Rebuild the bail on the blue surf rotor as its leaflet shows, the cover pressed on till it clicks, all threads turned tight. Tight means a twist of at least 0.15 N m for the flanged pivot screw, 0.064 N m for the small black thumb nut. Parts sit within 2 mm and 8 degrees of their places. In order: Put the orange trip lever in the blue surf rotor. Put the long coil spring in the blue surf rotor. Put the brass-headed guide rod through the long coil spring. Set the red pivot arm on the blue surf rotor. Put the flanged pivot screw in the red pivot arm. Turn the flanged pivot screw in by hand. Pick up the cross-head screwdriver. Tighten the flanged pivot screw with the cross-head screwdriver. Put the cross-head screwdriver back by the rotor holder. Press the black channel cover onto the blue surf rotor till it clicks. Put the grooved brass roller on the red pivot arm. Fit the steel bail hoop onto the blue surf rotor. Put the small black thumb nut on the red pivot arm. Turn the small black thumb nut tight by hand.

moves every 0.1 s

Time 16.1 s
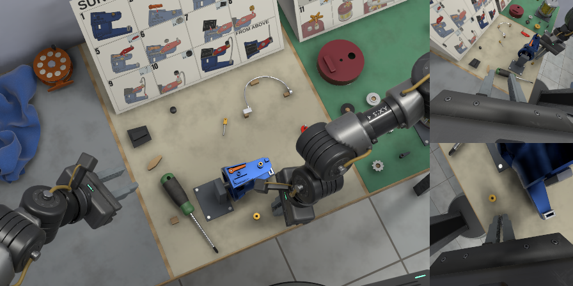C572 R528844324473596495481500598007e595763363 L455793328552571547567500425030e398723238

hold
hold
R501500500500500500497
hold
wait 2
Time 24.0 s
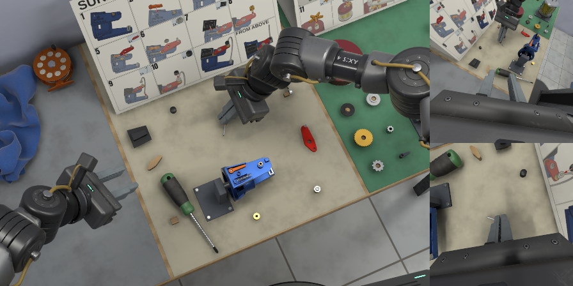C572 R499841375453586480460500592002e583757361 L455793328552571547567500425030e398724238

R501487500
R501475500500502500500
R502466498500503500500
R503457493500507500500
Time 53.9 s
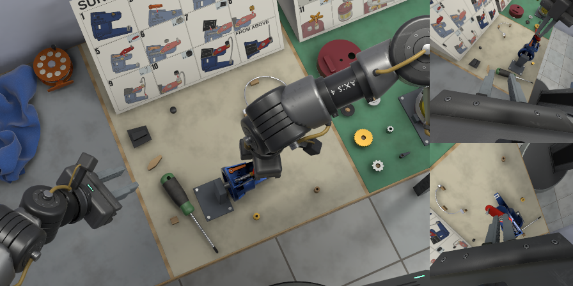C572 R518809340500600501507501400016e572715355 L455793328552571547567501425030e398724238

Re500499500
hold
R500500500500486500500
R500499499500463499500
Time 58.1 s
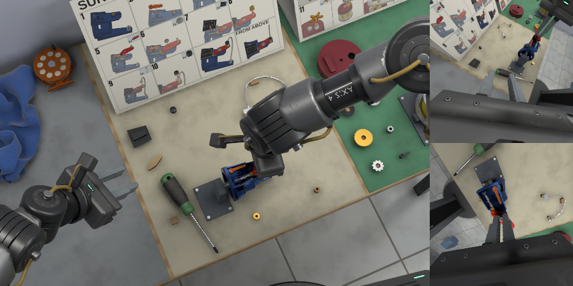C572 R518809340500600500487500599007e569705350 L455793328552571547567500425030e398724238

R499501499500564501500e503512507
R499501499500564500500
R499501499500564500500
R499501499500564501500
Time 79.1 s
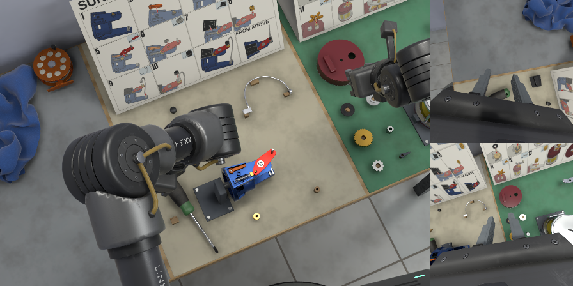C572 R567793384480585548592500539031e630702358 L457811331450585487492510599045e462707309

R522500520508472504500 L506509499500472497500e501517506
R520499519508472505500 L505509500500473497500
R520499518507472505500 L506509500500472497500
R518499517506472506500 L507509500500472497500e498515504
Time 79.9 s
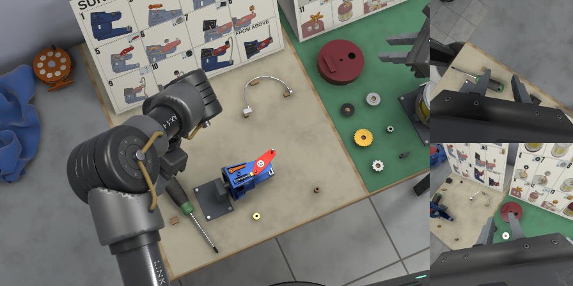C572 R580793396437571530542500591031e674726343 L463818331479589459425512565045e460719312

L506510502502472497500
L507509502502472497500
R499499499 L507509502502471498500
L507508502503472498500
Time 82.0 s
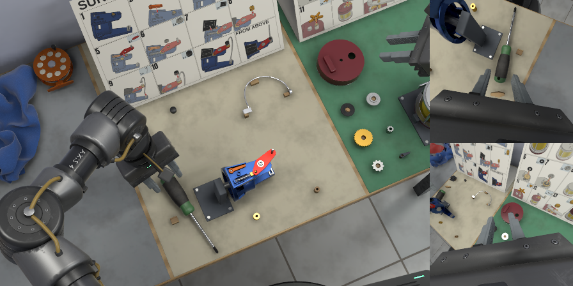C572 R580793396435571528539500592031e675727342 L471829336532593483419517444045e427741295

L502509499
L503518498
L504525497
L504524498501500500500
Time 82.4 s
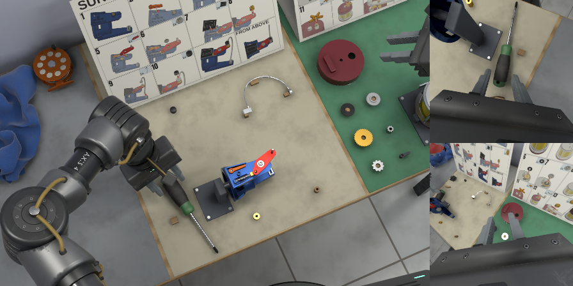C572 R580793396435571528539500592031e675727342 L472836335532593483419517444045e428745295

L503521498
L502515499
L501508500
L501503500
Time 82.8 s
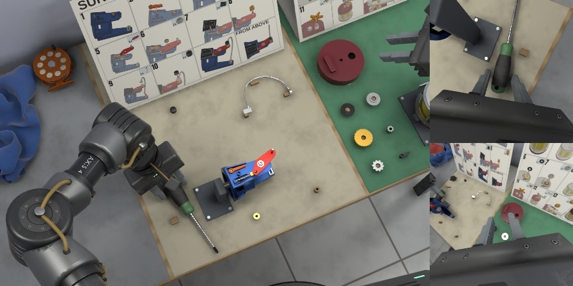C572 R580793396435571528539500592031e675727342 L473841335532593483419518444045e428750295

hold
L500500499500500500460
L500499500500500500460
L500499500500500500460
L500500500500500500460
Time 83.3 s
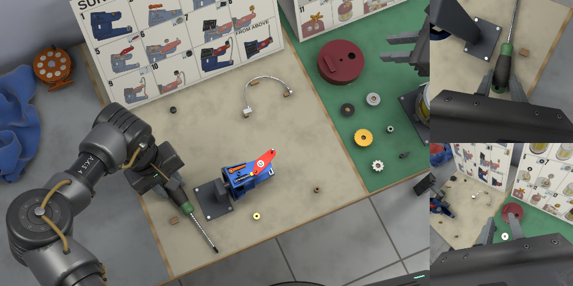C572 R580793396435571528539500592031e675727342 L473841335532593483419518444034e428750295

hold
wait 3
L500494500
L500487500
L501474500502502501500
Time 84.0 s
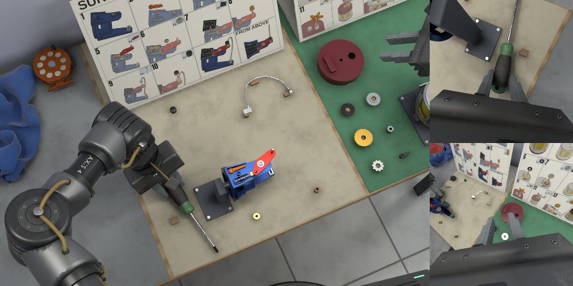C572 R580793396435571528539500592031e675727342 L473839335531593484419517444033e428748295

L502463500503505503500e496472499
Re500500500 L505452501508510505500e497462497
L509447502511515507500
L512446504515519507500
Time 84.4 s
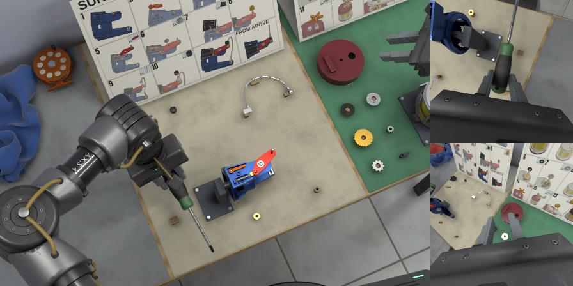C572 R580793396435571528539500592031e675727342 L475822336524597490412517456033e426735294

L514450503516521507500
L516453504517521505500
L518456504517520505500e503467495
L519460505517520503500e501470493
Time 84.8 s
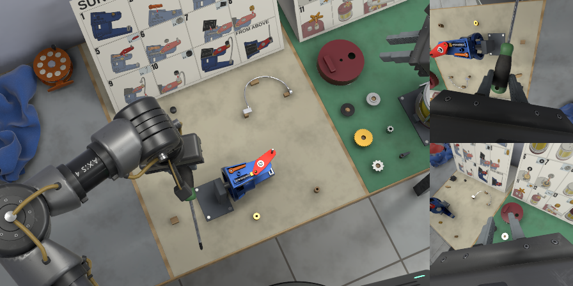C572 R580793396435571528539500592031e675727342 L481804337515599507402516487033e427722292

L520462505518520502500
L521464504518520500500
L522465504518520499500
L522467504518521498500
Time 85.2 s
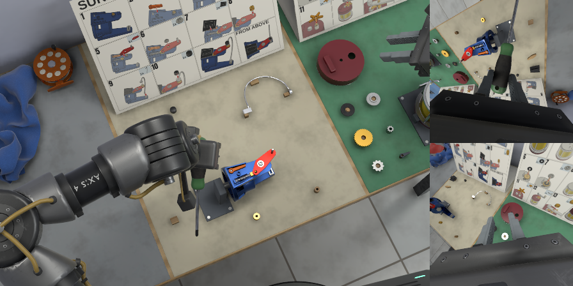C572 R580793396435571528539500592031e675727342 L489789339518595527403513518033e426713288

L523469504518521497500
L523470504517520496500
L524472503517520494500
L524473503517521493500
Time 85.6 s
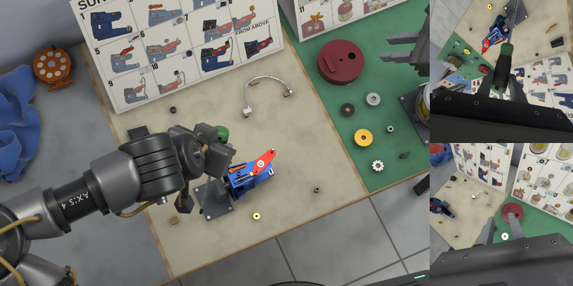C572 R580793396435571528539500592031e675727342 L498777341532585542412510547033e422712284

L524475502516521492500e484512486
L524476502516520490500e485516487
L524478501515520489500
L523482500514520488500
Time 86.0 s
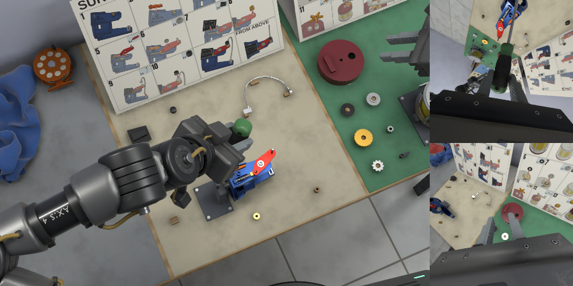C572 R580793396435571528539500592031e675727342 L508768341554570547430506571033e416718279

L522483499514521487500
L520487499513521486500
L518491498512521486500
L515498498510519486500
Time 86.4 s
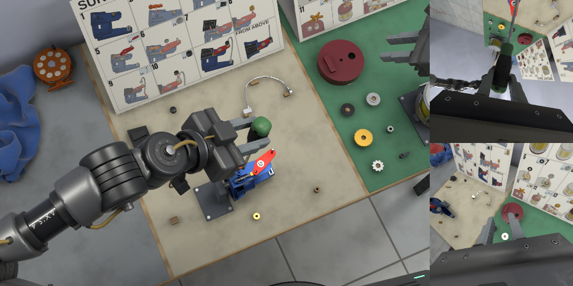C572 R580793396435571528539500592031e675727342 L516762341577550539454502589033e412731277

L511503498508516487500
L506506499505510492500
L502505499
hold
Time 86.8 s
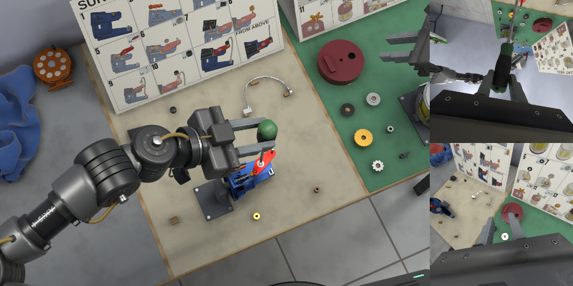C572 R580793396435571528539500592031e675727342 L519764341588538530468499595033e411741277

hold
hold
L500500500
hold
hold
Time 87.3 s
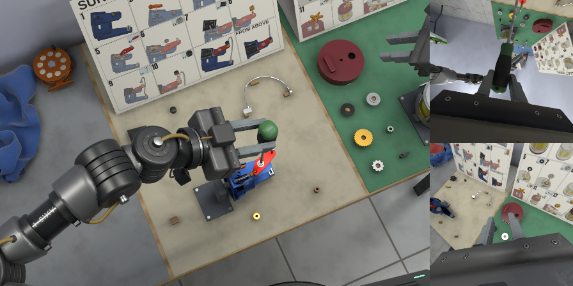C572 R580793396435571528539500592031e675727342 L519764340588538530468500595033e411741277

L500502500500500499500
L500504501
L499505501
L499503500
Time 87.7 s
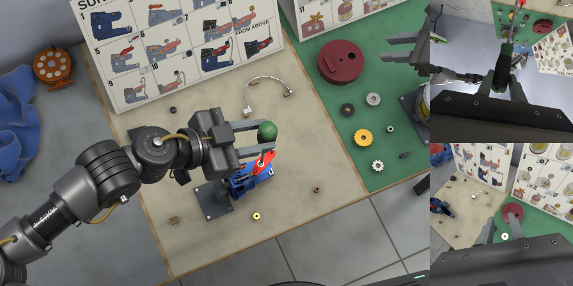C572 R580793396435571528539500592031e675727342 L519766341588537529468500595033e411742277

L500503500
L500503500
L500503500
L500503500
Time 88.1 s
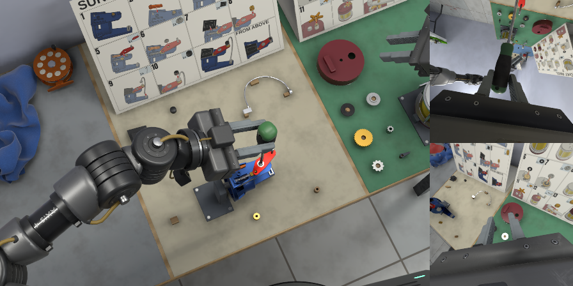C572 R580793396435571528539500592031e675727342 L519767341588537530468500595033e411743276

L500503499
L500503499
L500503500500500500500
hold
hold
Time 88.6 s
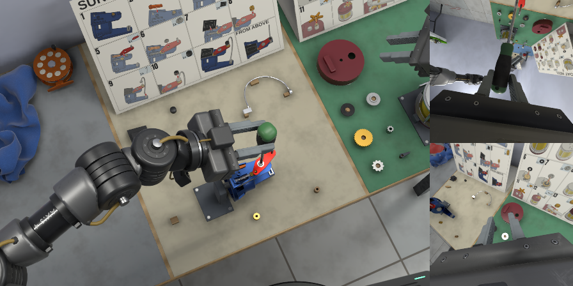C572 R580793396435571528539500592031e675727342 L519767341588537530468499595033e411744276

L501503500500505500500
L501503500500510500500
L501503500500514500500e507493510
L501503499500514500500
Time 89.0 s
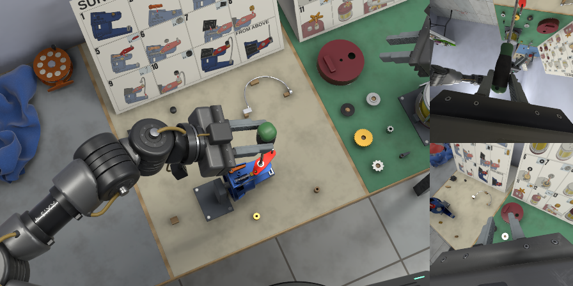C572 R580793396435571528539500592031e675727342 L519767341591537520479500598033e413742278

L501503499500514500500
L502503499500514501500
L501503499500515501500
L501503499500515500500
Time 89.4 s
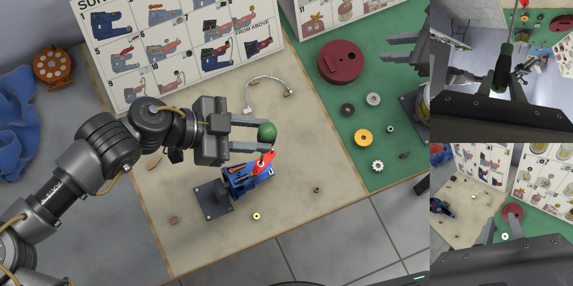C572 R580793396435571528539500592031e675727342 L519767340593537503497499600033e416740283

L500503499500515500500
L501503499500514500500
L501503499500510501500
hold
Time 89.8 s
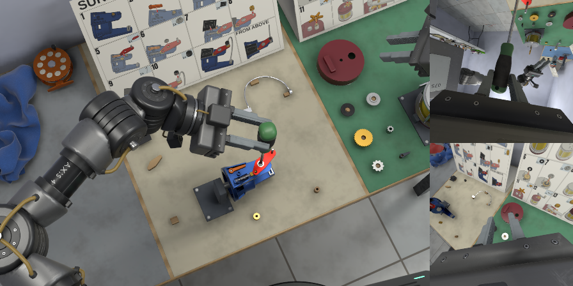C572 R580793396435571528539500592031e675727342 L519767340592536488513500599033e421737289

hold
hold
hold
L499501500500495501500
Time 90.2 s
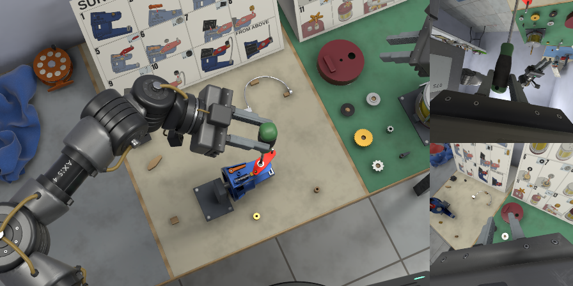C572 R580793396435571528539500592031e675727342 L519767340592537488513500599033e421737289

L499498500500490501500
L499493500500491500500
L498486499500495501500
L496486501499492506500
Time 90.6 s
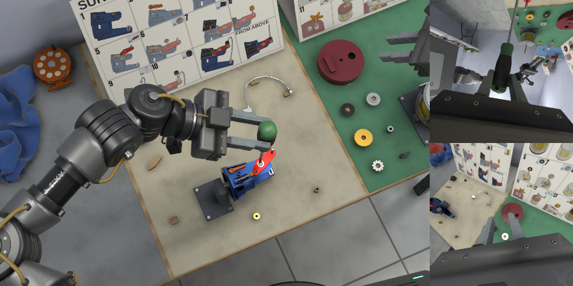C572 R580793396435571528539500592031e675727342 L519764340593538498503500600033e418738285

L493490502498486511500
L488498502497481514500
L484504502495478515500
L480510502494477515500
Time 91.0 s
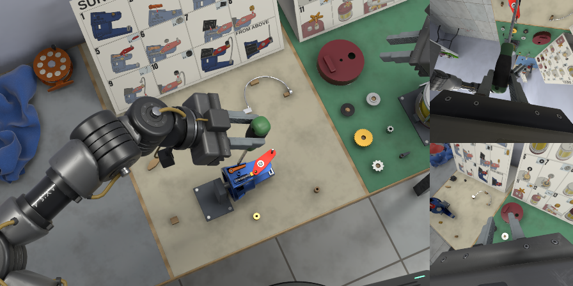C572 R580793396435571528539500592031e675727342 L514764341582555519476503597033e415730281

L480514502492477515500e498475492
L479517501491478515500e500476495
L479518500490478514500
L478521499489478513500
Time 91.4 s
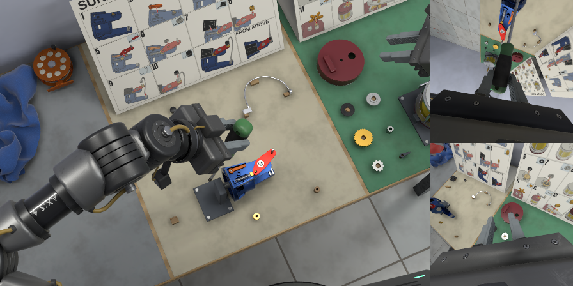C572 R580793396435571528539500592031e675727342 L506770342561572533447507584033e415722279

L477522499488477512500
L476524498487477511500
L477524498486477511500
L477526497485477510500
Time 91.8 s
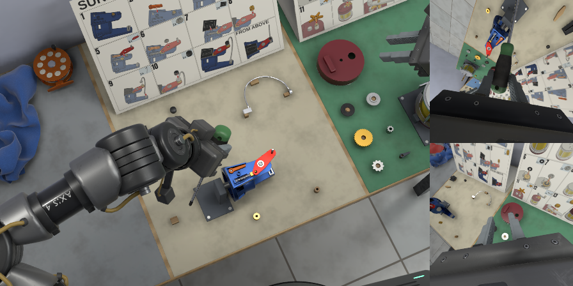C572 R580793396435571528539500592031e675727342 L496780341539586534422511562033e418717282

L478527497485477508500e515491514
L478529496484477506500
L478530495484477505500
L479531495483477504500
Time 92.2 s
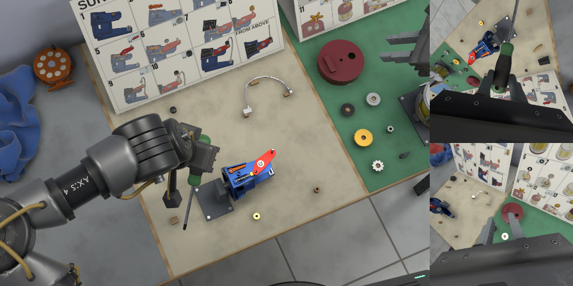C572 R580793396435571528539500592031e675727342 L488791339522595524406514532033e423715287

L479532495483477503500
L481533494483478502500
L481535494483478501500
L483538494483477499500
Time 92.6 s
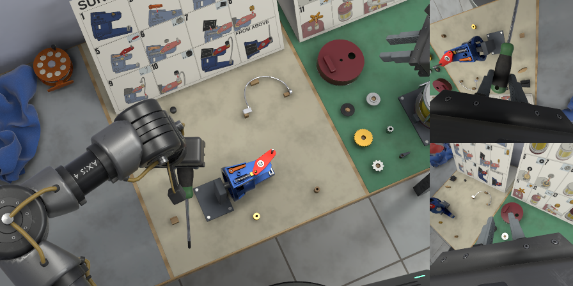C572 R580793396435571528539500592031e675727342 L480805337516599506401516498033e426722292

L484539495483477497500
L485542495484477496500e502528506
L487544495484477495500
L490547496485478494500
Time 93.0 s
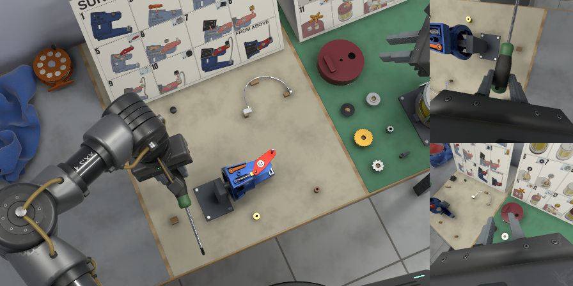C572 R580793396435571528539500592031e675727342 L475822336522597490408517464033e427733294

L493548497487480493500
L495543498490485494500
L497534498494490497500
L499522499
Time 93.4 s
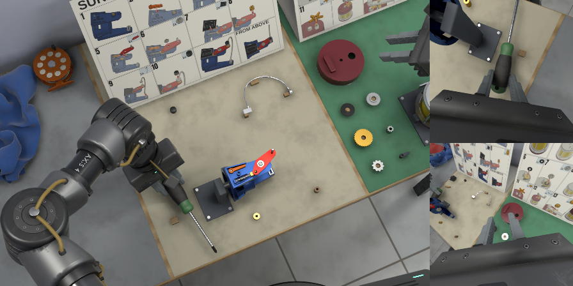C572 R580793396435571528539500592031e675727342 L473838335531594483418517445033e428747295

L501514499
L500507501
L500505500500500499500
L500503500
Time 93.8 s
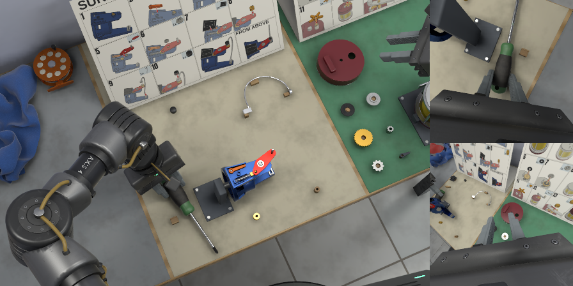C572 R580793396435571528539500592031e675727342 L473841335531593483419517445033e428750295

hold
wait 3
L500500500500500500517
hold
hold
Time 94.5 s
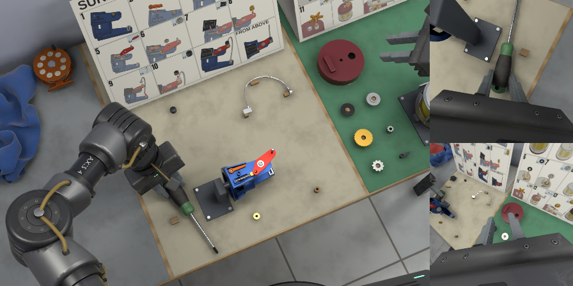C572 R580793396435571528539500592031e675727342 L473841335531593484419518445037e428750295

hold
hold
hold
L499499500
L499495500
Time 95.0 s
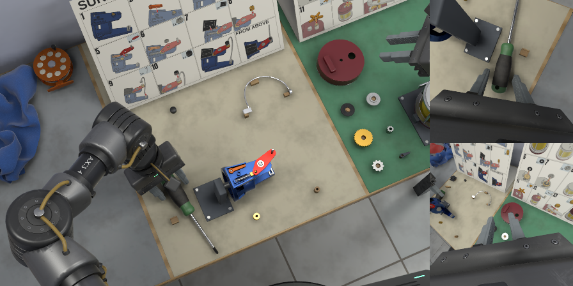C572 R580793396435571528539500592031e675727342 L473841335532593483419518445050e428750295

L499490500
L498484500e497487500
L497481501500502500500
L496483502499510500500
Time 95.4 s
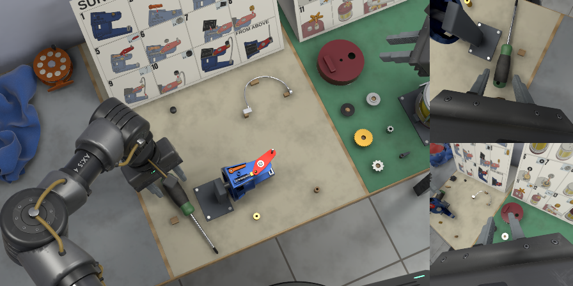C572 R580793396435571528539500592031e675727342 L472835335531593483418518446050e427746295

L497489502498520500500
L496494503498526501500
L495496503498529501500
L494497504498529502500e535480525
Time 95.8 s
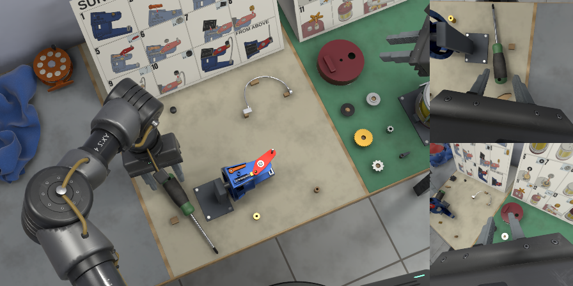C572 R580793396435571528539500592031e675727342 L470832336522593471404516478050e436741302

L493497504498529502500e539479523
L492497505498529502500e540483521
L493497506498529502500
L492498507498529502500
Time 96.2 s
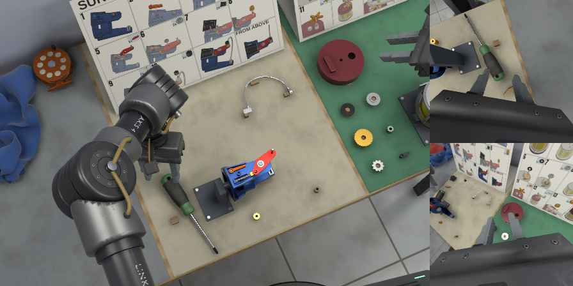C572 R580793396435571528539500592031e675727342 L467831339507593463402514517050e451734311

L492498507499529502500
L491498507499529502500
L491498508499529503500
L491498508499529503500
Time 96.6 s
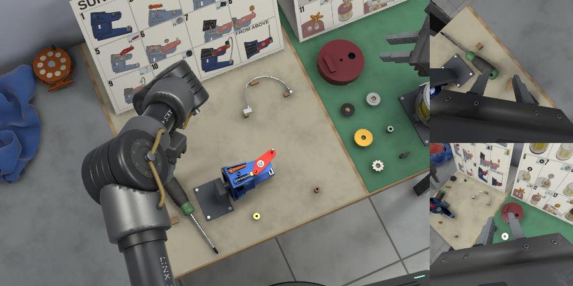C572 R580793396435571528539500592031e675727342 L464831342489592462416512553050e463732315

L492499509500529503500
L492499510500528502500
L492499510500529502500e509498502
L492499510500529502500e504500501
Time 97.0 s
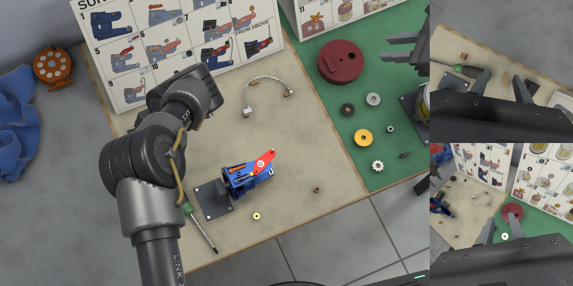C572 R580793396435571528539500592031e675727342 L461830345473591469443510581050e469730317

L492499510501529503500e497498499
L492499511501529503500e498495499
L493499511501528502500e493497498
L493499511501528502500e491495497
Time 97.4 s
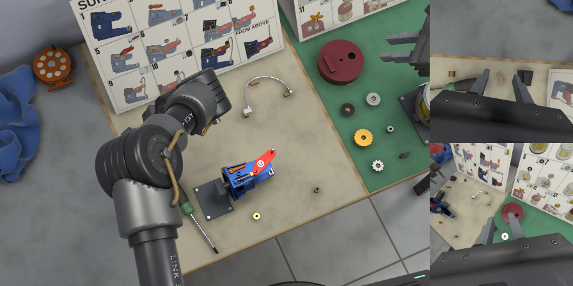C572 R580793396435571528539500592031e675727342 L458830350460590484478508597050e468729316

L493499511502529502500e488493496
L493499511502529502500e485494495
L494499512502529502500e481498494
L495500512502529501500e477502493
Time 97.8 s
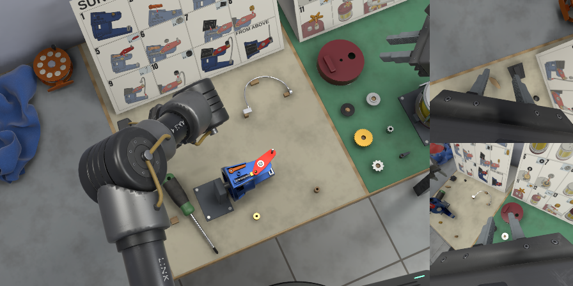C572 R580793396435571528539500592031e675727342 L455830354455589503518506598050e463728314

L496501511502529501500e472506491
L496501511502528501500e470506489
L496500511503528501500e470505488
L497501511503529501500e468504485
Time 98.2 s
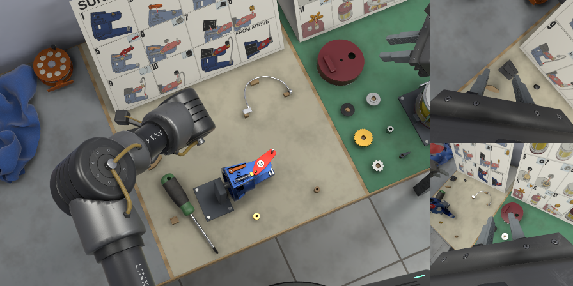C572 R580793396435571528539500592031e675727342 L454830359459588523554503584050e452729310

L497501510503529500500e463510482
L498501509502529500500e462511479
L498502509503529500500e466505479
L500503508503528500500e473501482
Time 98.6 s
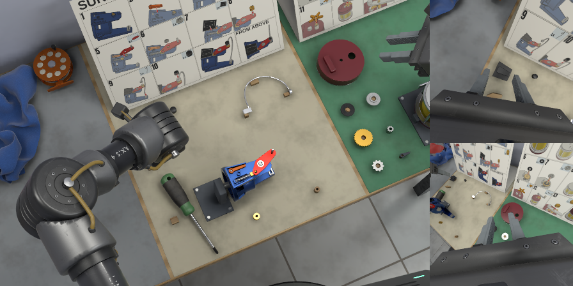C572 R580793396435571528539500592031e675727342 L453831363471587540582501557050e438733303

L500503506502525499500e472505480
L501502504501516499500
L500501501501507499500
hold
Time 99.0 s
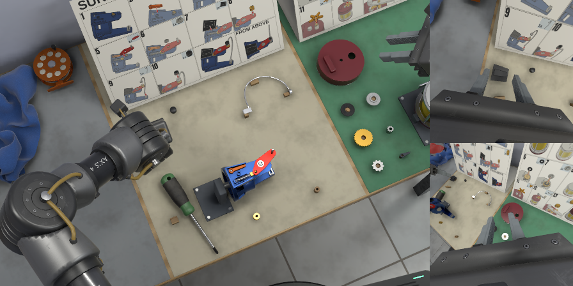C572 R580793396435571528539500592031e675727342 L453831364480587546591500540050e431734298

hold
hold
hold
hold
L499507503
